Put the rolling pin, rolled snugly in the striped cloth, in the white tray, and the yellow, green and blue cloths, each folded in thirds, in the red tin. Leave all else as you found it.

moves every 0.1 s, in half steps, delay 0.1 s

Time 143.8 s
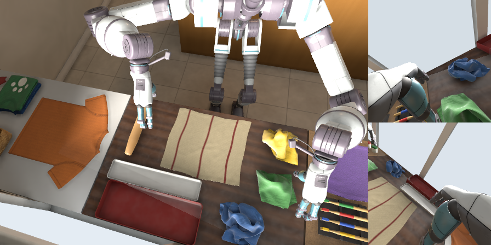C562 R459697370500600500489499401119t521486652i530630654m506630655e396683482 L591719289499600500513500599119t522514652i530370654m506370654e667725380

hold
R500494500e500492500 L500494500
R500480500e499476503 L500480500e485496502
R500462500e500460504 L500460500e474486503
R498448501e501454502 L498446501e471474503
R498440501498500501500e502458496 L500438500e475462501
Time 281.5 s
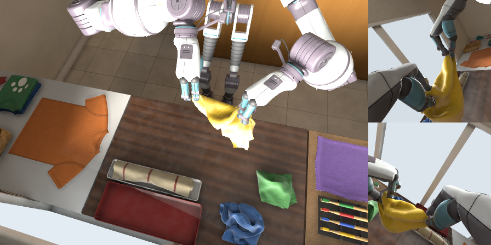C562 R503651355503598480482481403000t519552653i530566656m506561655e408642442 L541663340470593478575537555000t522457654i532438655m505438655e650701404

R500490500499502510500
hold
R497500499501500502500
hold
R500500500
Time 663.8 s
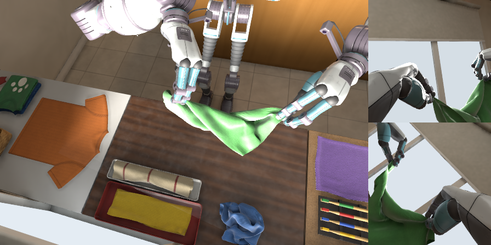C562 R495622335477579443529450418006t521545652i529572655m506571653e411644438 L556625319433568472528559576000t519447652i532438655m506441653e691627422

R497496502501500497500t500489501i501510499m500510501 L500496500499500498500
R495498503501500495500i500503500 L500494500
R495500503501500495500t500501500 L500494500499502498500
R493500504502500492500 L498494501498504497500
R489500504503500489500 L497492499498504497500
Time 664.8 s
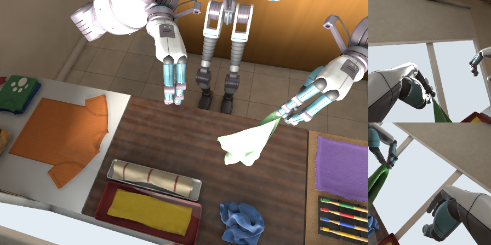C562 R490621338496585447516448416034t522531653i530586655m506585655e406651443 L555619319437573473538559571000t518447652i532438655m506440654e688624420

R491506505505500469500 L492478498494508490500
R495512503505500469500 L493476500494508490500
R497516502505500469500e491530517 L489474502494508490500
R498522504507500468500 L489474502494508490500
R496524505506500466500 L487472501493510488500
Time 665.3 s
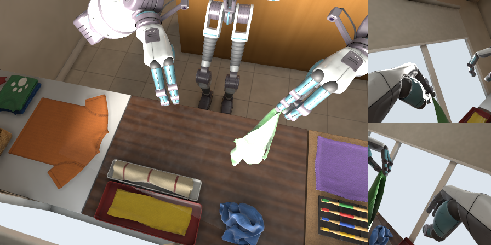C562 R489624339520585452502450413034t522531653i530586655m506585655e404659447 L553613319441576473548560565000t518446652i532439655m506439654e685621417

R496532505508500465500 L487474501495512487500
R495534503507500464500 L487472501495512487500
R495536503507500464500 L487474501493510488500e480478486
R497540502507500464500 L485474502493510488500
R498538504507500464500 L488474503493512488500
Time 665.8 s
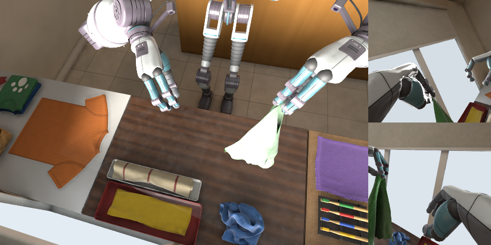C562 R489632340543579456489456411034t522531653i530585655m506585655e403670451 L550608319447581474559557557000t517445652i531439654m505438655e681618414

R498540504507500464500 L488476503494512490500
R497538502506502466500 L489480502495510491500
R497536502506500466500 L489482502497510490500
R502538503507500464500 L490482503497510490500
R505540501508500461500 L490484503495510491500
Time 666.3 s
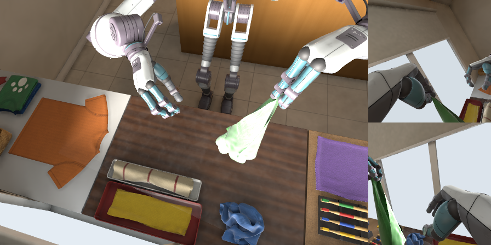C562 R489641341567563461476468408034t522531653i530585655m506585655e403687460 L547602320452584475570554547000t517445651i531440654m505437655e675614409

R512544500508500461500e512560525 L489486502495510491500
R515544498508500461500 L489486502495512491500
R520548498508500461500 L489488502497510490500m502513493
R521548497508500461500 L489486502495510491500
R524546498507500464500 L490488503495510491500
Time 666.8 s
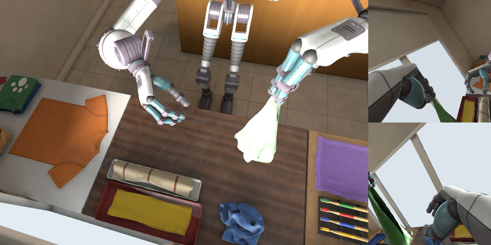C562 R494650341583542464469482407034t522531653i530585655m506585655e407700465 L545599321456587476577550539000t516444651i531441654m506436656e672612407

R523542496507502464500 L492488502495510491500e484484493
R524540498507502468500 L494490501498508492500
R521538497505500472500 L494490501497506495500
R515528498503500477500 L494494501497506495500
R511522498503500482500 L496496500498504497500
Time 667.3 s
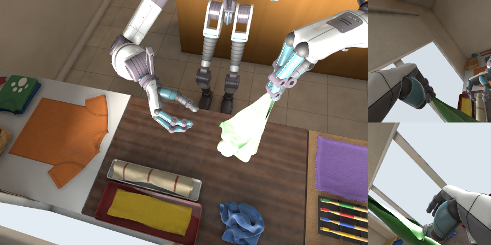C562 R499659340592519466465497406034t522531653i530585655m506585655e416715469 L543596321460588475583547532000t516444651i531441654m507435657e668609404

R509512499
L500500500
R500500500500500500500
hold
hold
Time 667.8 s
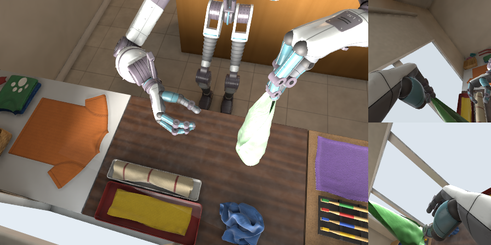C562 R501661340593514466465500406034t522531653i530585655m506585655e419719470 L542596321461589476584546530000t515444651i531443653m507434657e666609404

hold
hold
Lt509477490
hold
hold
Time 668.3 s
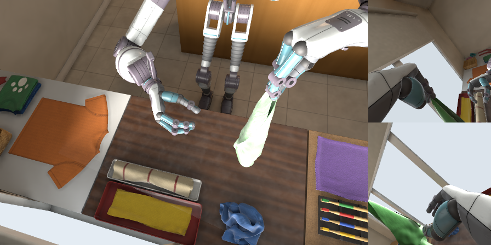C562 R500661340593514466465500406034t522531653i530585655m506585655e419719470 L542596321461589476584546530000t515443651i531444653m507434657e666609404

hold
hold
R503500501
hold
hold
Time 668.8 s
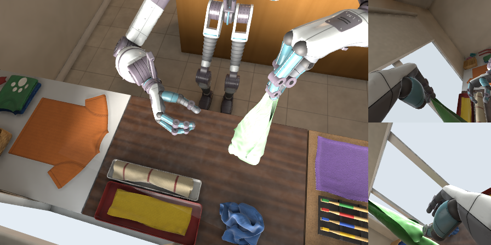C562 R501661340593514466465500406034t522531653i530585655m506585655e419719470 L542596321461589476584546530000t515443651i531444653m507434657e666609404

hold
hold
hold
hold
hold
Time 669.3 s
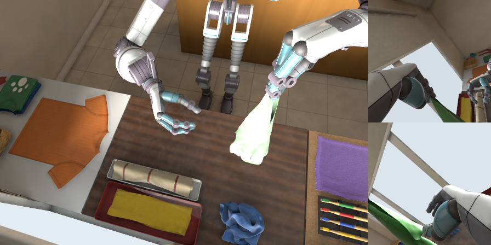C562 R501661340593514466465500406034t522531653i530585655m506585655e419719470 L542596321461589476584546530000t515443651i531444653m507434657e666609404

hold
hold
hold
hold
hold
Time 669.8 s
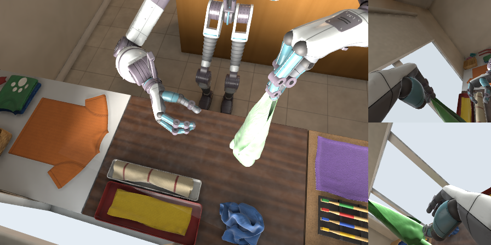C562 R501661340593514466465500406034t522531653i530585655m506585655e419719470 L542596321461589476584546530000t515443651i531444653m507434657e666609404

R501500495499498498500 L500500504499508498500
R503500489499494498500 L500500507499516498500
R504502484500490500500 L500500507499522498500
R503504482502490499500 L500500507502524499500
R504504479501488497500 L499500510502528499500
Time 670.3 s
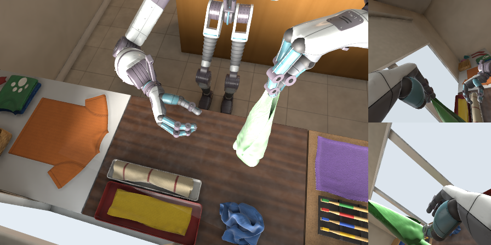C562 R502661338594514470470500405034t522531653i530585655m506585655e419718469 L542596323459589479587545520000t515443651i531444653m507434657e665611402

R503504477499488498500 L500500512501532497500
R505502476499486498500e499480478 L500500512501534497500e471506478
R505502476500486500500e499480475 L498500513501536497500i498514493e466502478
R504504475500486500500e507484473 L498500513501536497500
R505504476499486498500e514490471 L499500514501536497500
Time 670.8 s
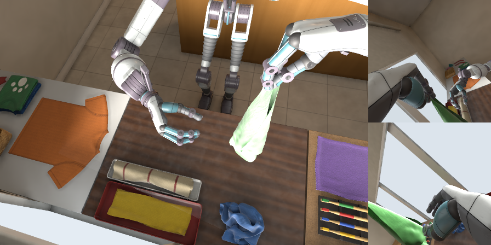C562 R503662333597513481481500402034t522531653i530585655m506585655e419714464 L542596327456589491590544495000t514443650i530444653m507434657e659613397

R507504475501486497500 L498498513501534497500
R505504476501486497500 L498502513501534497500
R505502476499486498500 L498500513501534497500
R506504478499488498500 L498502513502532496500i499515493
R505502481500490500500 L497500511501528497500
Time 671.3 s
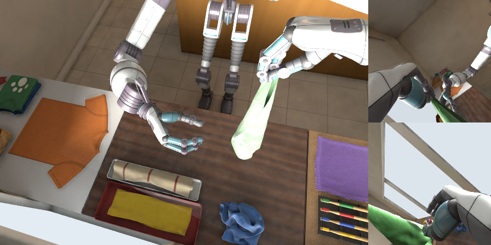C562 R504663328599511494494500400034t522531653i530585655m506585655e423712456 L542596330457590504585542469000t514443650i529444653m507433657e649614391

R504502484500490500500 L496500509501524497500e454510476
R502500487500492500500 L498498508501520497500
R504502491499494498500 L499502505501514497500
L499500503501508497500
R502500499
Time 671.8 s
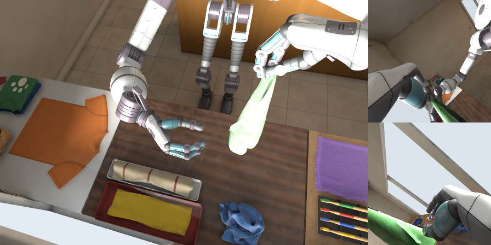C562 R505664324600510501501500400034t522531653i530585655m506585655e428711450 L542596333460591512579541454000t514443650i530445652m507433657e639615386

hold
hold
L500500500
hold
hold
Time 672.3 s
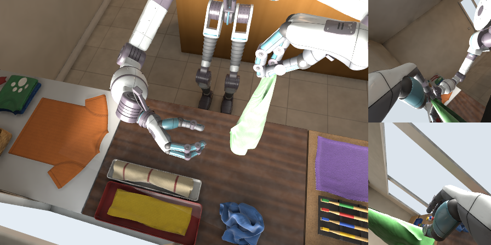C562 R506664324600510501501500400034t522531653i530585655m506585655e428711451 L542596333460591512579541454000t514443650i530445652m507433657e639615386

hold
hold
hold
hold
hold
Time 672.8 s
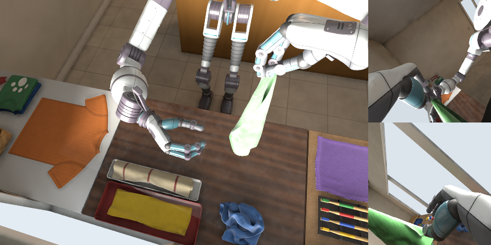C562 R506664324600510501501500400034t522531653i530585655m506585655e428711451 L542596333460591512579541454000t514443650i530445652m507433657e639615386

hold
hold
hold
hold
hold
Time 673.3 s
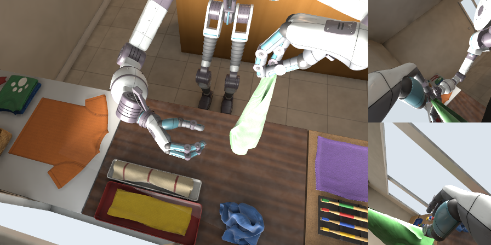C562 R506664324600510501501500400034t522531653i530585655m506585655e428711451 L542596333460591512579541454000t514443650i530445652m507433657e639615386

hold
hold
hold
hold
hold
hold
